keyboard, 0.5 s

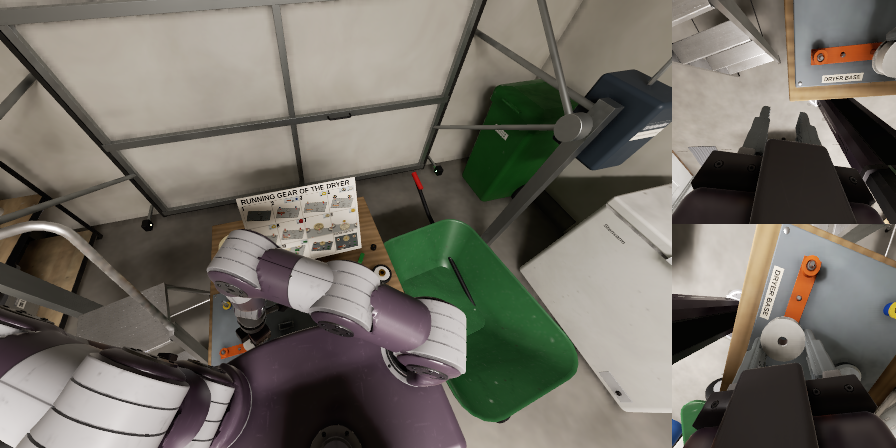R -245 840 162, -16 97 -17, -70 1 71, 55. L -404 778 54, 0 100 0, 100 0 -1, 39. Base. Camera 915, 0 81 58, 100 0 0

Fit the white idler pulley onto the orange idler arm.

R> a5 f6 w3 x10
